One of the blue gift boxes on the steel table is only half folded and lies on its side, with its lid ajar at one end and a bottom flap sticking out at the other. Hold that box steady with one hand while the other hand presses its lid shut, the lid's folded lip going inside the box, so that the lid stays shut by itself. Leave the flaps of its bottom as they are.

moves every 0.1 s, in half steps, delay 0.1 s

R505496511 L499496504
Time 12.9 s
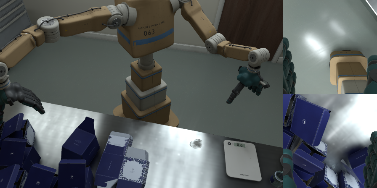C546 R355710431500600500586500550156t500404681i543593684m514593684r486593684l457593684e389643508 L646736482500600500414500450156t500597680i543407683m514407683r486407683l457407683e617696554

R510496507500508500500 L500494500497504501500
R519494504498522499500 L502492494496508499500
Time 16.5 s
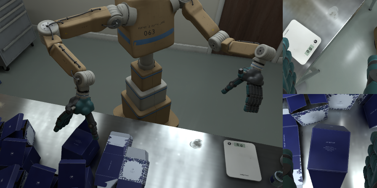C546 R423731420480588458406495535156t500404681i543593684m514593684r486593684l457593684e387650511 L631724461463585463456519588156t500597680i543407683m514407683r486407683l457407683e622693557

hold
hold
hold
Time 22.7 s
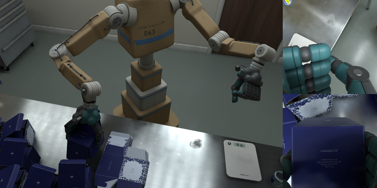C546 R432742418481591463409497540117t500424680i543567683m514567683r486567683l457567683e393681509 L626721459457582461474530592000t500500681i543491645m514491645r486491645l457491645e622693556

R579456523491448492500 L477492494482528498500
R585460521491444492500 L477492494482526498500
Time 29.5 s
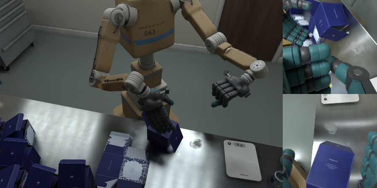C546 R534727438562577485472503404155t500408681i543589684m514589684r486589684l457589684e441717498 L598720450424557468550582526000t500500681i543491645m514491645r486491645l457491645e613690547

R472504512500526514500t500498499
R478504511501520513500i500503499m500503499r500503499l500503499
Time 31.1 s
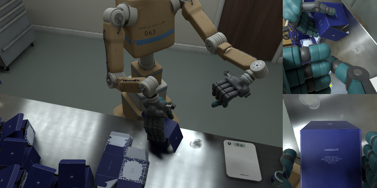C546 R531753438532591474445496417143t500414681i543583684m514583684r486583684l457583684e463730512 L598720450424557468550582526000t500500681i543491645m514491645r486491645l457491645e613690547

R499522502500500500500t500503499i500496499m500496499r500496499l500496499
R499510502t500503499i500496499m500496499r500496499l500496499
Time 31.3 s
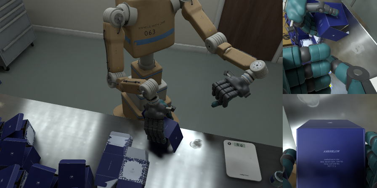C546 R531756438532591474445496417139t500415681i543580684m514580684r486580684l457580684e463731514 L598720450424557468550582526000t500500681i543491645m514491645r486491645l457491645e613690547

Rt500503500i500496500m500496500r500496500l500496500
Rt500504500i500495500m500495500r500495500l500495500
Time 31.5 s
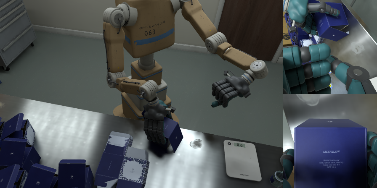C546 R531757438532591475445496417134t500417681i543577683m514577683r486577683l457577683e463731514 L598720450424557468550582526000t500500681i543491645m514491645r486491645l457491645e613690547

Rt500504500i500494500m500494500r500494500l500494500
Rt500504500
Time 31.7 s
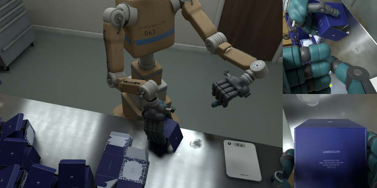C546 R531757438532591474445496417130t500419681i543575683m514575683r486575683l457575683e463731514 L598720450424557468550582526000t500500681i543491645m514491645r486491645l457491645e613690547

Rt500504500i500495500m500495500r500495500l500495500
Rt500504499i500494500m500494500r500494500l500494500
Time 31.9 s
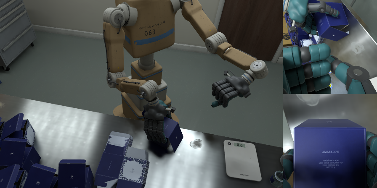C546 R531757438532591474445496417125t500421681i543572683m514572683r486572683l457572683e463732514 L598720450424557468550582526000t500500681i543491645m514491645r486491645l457491645e613690547

Rt500499499i500494500m500499500r500494500l500494500
Ri500500501r500494500l500494500
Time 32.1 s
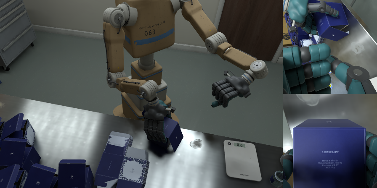C546 R531757438532591474445496417121t500422680i543569683m514569683r486569683l457569683e463732514 L598720450424557468550582526000t500500681i543491645m514491645r486491645l457491645e613690547

Rt500499500i500501500r500494500l500494500
hold
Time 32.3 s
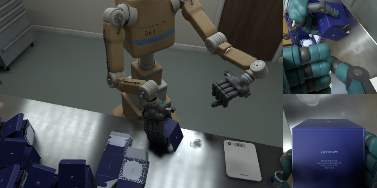C546 R531757438532591474445496417121t500421680i543568683m514568683r486568683l457568683e463732514 L598720450424557468550582526000t500500681i543491645m514491645r486491645l457491645e613690547

Ri500502500
Rr500494500l500494500
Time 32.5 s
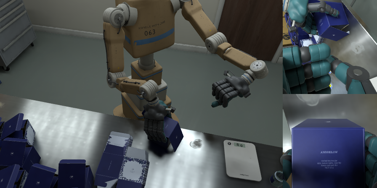C546 R531757438532591474445496417122t500420680i543567683m514567683r486567683l457567683e463732514 L598720450424557468550582526000t500500681i543491645m514491645r486491645l457491645e613690547

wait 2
Rt500502500i500499500m500499500r500499500l500499500
Rt500510502i500496501m500496501r500496501l500496501
Rt500518503i500493501m500493501r500493501l500493501
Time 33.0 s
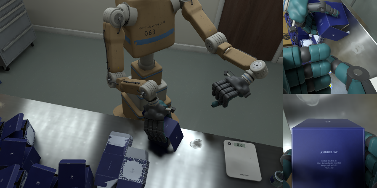C546 R531757438532591474445496417121t500420680i543567683m514567683r486567683l457567683e463732514 L598720450424557468550582526000t500500681i543491645m514491645r486491645l457491645e613690547

Rt500524503i500490501m500491501r500491501l500491501
Rm500491500r500491500l500491500
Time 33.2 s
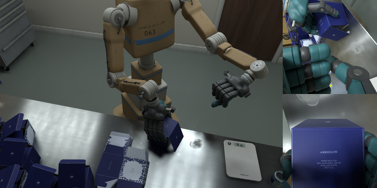C546 R531757438532591474445496417118t500422680i543566684m514566684r486566684l457566684e463732514 L598720450424557468550582526000t500500681i543491645m514491645r486491645l457491645e613690547

Rm500490500r500490500l500490500
Ri500490500
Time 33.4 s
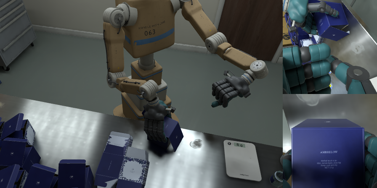C546 R531757438532591474445496417117t500423680i543566684m514566684r486566684l457566684e463732514 L598720450424557468550582526000t500500681i543491645m514491645r486491645l457491645e613690547

hold
R501488503
R501474503 L497498505
R503456502 L497500505497502501500
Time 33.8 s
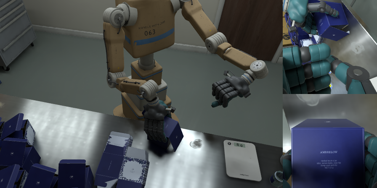C546 R531757438532591475445496417117t500423680i543566683m514566683r486566683l457566683e463731514 L598720450424557468550582526000t500500681i543491645m514491645r486491645l457491645e613690547

R509444501498498499500 L495502504
R514438500499488494500 L494502505497502501500
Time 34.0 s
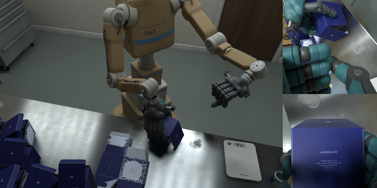C546 R531752438532591474445496417117t500423680i543566683m514566683r486566683l457566683e463730512 L597721450424556468550582526000t500500681i543491645m514491645r486491645l457491645e613690547

R519438501500474486500 L494504505496502499500
R522442500499464480500 L494506505496504499500
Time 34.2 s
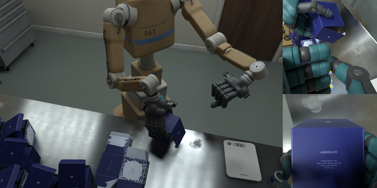C546 R533746438534590475448496415117t500423680i543566683m514566683r486566683l457566683e463728509 L597721450424556468550583525000t500500681i543491645m514491645r486491645l457491645e613690547

R526446498499460477500 L494504505497504501500
R531450497498460474500 L494502505496502502500
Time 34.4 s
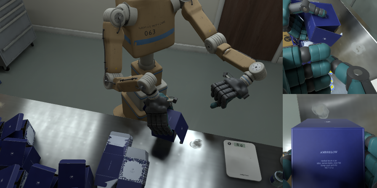C546 R536740438544588480460499408117t500423680i543566683m514566683r486566683l457566683e459725504 L596723450423556468551583522000t500500681i543491645m514491645r486491645l457491645e613690547

R536456498498462474500 L495504504494502501500
R538462497499462477500 L495506504
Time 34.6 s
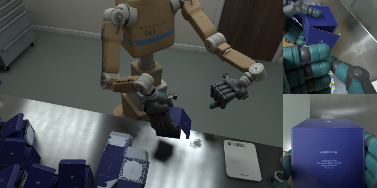C546 R539735438554583487474501403117t500423680i543566683m514566683r486566683l457566683e455721499 L596723450423555468551584521000t500500681i543491645m514491645r486491645l457491645e612690547

R540468498499462477500 L494504505497502501500
R537474499499464477500 L495504507497504501500
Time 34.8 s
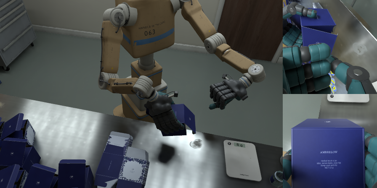C546 R544731437562579495489502401117t500423680i543566683m514566683r486566683l457566683e454718496 L595724450422554468551584519000t500500681i543491645m514491645r486491645l457491645e612691547

R534482499496470481500 L495502507
R527488499497476483500 L495500507497502501500
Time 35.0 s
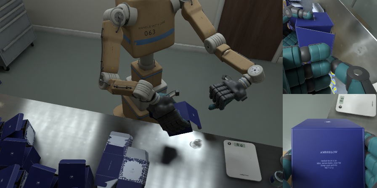C546 R548728437568573504504502400117t500423680i543566683m514566683r486566683l457566683e455716493 L595725450422554469551584518000t500500681i543491645m514491645r486491645l457491645e612691547

R521490502499482487500 L495500507
R512494503500490493500
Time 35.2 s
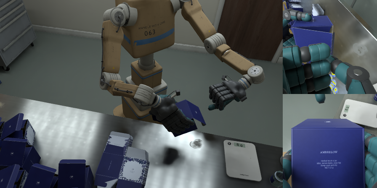C546 R551727437572569510514500401117t500423680i543566683m514566683r486566683l457566683e457715491 L594726450421553469551584517000t500500681i543491645m514491645r486491645l457491645e612691547

hold
R501496503
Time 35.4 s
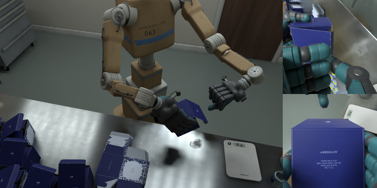C546 R553727437573567514518500402117t500423680i543566683m514566683r486566683l457566683e458714491 L594726450421553469551585516000t500500681i543491645m514491645r486491645l457491645e611691547

hold
hold
hold
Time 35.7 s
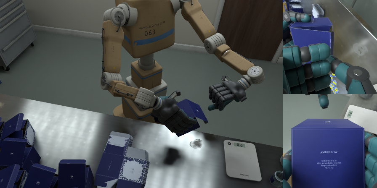C546 R553727437573567513518500402117t500423680i543566683m514566683r486566683l457566683e458714491 L594726450421553469551585516000t500500681i543491645m514491645r486491645l457491645e611691547

hold
R501498503 L497496508
R501500503
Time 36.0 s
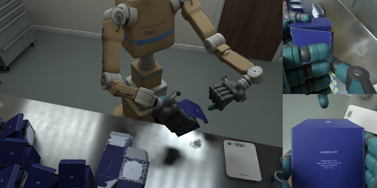C546 R553727437573567513518500402117t500423680i543566683m514566683r486566683l457566683e458714491 L594726450421553469551585516000t500500681i543491645m514491645r486491645l457491645e611691547

hold
L498494506
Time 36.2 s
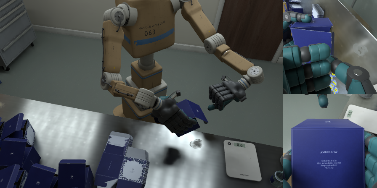C546 R553727437573567513518500402117t500423680i543566683m514566683r486566683l457566683e458714491 L594726450421553469551585516000t500500681i543491645m514491645r486491645l457491645e611691547

hold
Rt500525502i500489501m500489501r500489501l500489501 L498496506498500499500
Rt500532502i500486501m500486501r500486501l500486501 L498508506501500491500
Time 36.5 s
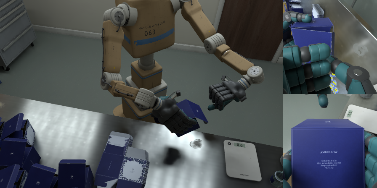C546 R553727437573567513518500402117t500423680i543566683m514566683r486566683l457566683e458714491 L594726450421553469551585516000t500500681i543491645m514491645r486491645l457491645e611691547

Rt500533502i500485501m500485501r500485501l500485501 L497522505505500482500
Rt500533501 L492528502507498478500
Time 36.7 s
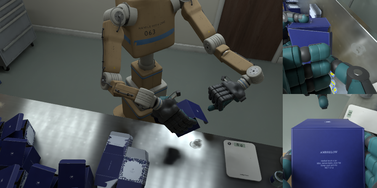C546 R553727437573567513518500402117t500424680i543566684m514566684r486566684l457566684e458714491 L594728450424557469555582517000t500500681i543491645m514491645r486491645l457491645e611692547

L485530497507496478500
L477528494506494477500
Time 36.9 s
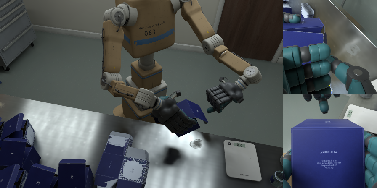C546 R553727437573567513518500402116t500424680i543566684m514566684r486566684l457566684e458714491 L593732449429564471561577520000t500500681i543491645m514491645r486491645l457491645e609693546

L473522494505494479500
L473514494505494482500
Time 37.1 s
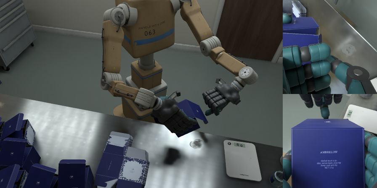C546 R553727437573567513518500402116t500424680i543566684m514566684r486566684l457566684e458714491 L591735448435570471567571523000t500500681i543491645m514491645r486491645l457491645e606695546

L473506494505496486500
L476498496
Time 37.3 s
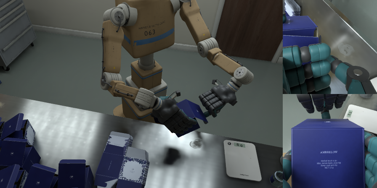C546 R553727437573567513518500402116t500424680i543566684m514566684r486566684l457566684e458714491 L588737447441575471571566526000t500500681i543491645m514491645r486491645l457491645e602697545

L483492500499498497500
L484492501
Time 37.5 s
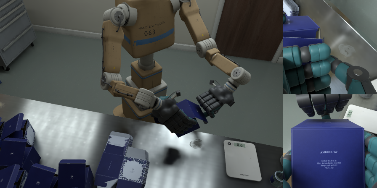C546 R553727437573567513518500402116t500424680i543566684m514566684r486566684l457566684e459714491 L585737446442576471572564527000t500500681i543491645m514491645r486491645l457491645e600697544

L482496502
L483500500
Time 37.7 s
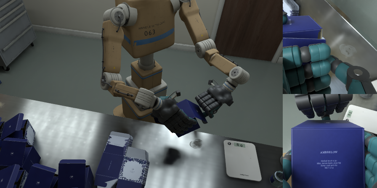C546 R553727437574566513518500402116t500424680i543566684m514566684r486566684l457566684e459714491 L584737446443577470572564527000t500501681i543491645m514491645r486491645l457491645e599698545

R501498503499500502500 L484504501
R502498504 L486506503t500498499
